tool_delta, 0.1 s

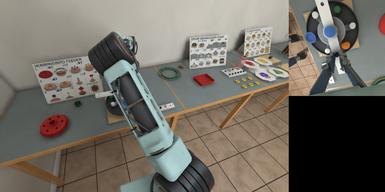R -82 541 640, 0 100 -1, -32 1 95, 14. Base. Camera 728, 0 71 70, 100 0 0

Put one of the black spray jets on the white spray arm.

R500500499500500500486 B500500500
